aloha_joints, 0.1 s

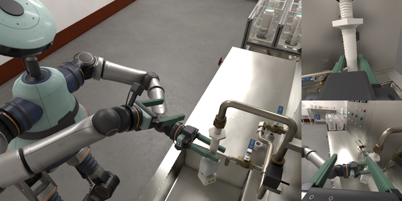R joints 117 31 -95 85 -46 34 -22, 537 50 608, 35 87 -36, 93 -38 0, 80. L joints 72 30 -76 90 -12 -48 84, 699 97 444, 99 -16 0, -16 -99 0, 38. Torso joints 301. Camera 766 -509 1150, -36 68 -65, 88 47 1
[1.248, 0.524, -1.321, 1.563, -0.202, -0.830, 1.463, 0.47, 2.050, 0.541, -1.657, 1.486, -0.802, 0.597, -0.390, 1.00, 0.301]

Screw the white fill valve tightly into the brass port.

[1.275, 0.645, -1.341, 1.493, -0.135, -0.323, 1.467, 0.47, 2.049, 0.542, -1.659, 1.488, -0.803, 0.595, -0.390, 1.00, 0.302]
